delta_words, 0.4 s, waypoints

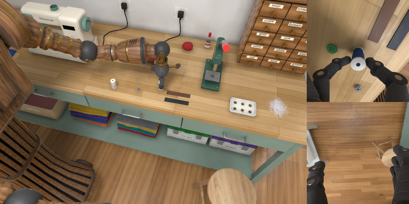R -41 770 28, 0 100 0, 27 0 96, 126, tips 0 -75 145, 23 74 147, 0 74 147, -23 74 147. L 31 935 790, 0 100 0, 5 0 -100, 26, tips 0 24 145, 23 -103 129, 0 -21 147, -23 -103 129. Camera 984, -1 82 58, 100 1 0

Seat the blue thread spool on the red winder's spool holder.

R right 0 L down 1 cw 1 close 19t500493498i500504504m500511496r500504504
